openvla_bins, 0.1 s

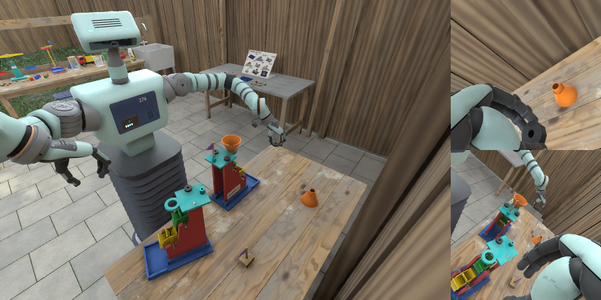R -294 57 454, -6 78 62, 75 -38 54, 34, tips 13 16 104, 20 63 105, 6 62 105. L 246 -31 1035, 3 81 59, -93 -18 30, 22, tips 12 -21 104, 21 -54 105, 5 -56 105. Base. Camera 867, -3 -81 -59

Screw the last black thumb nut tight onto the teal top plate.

128 128 128 128 128 128 107 128 128 128 128 128 128 128 128 128 127 115 110 128 128 128 22 128 128 128 128 128 128 128 128 128 128 128 128
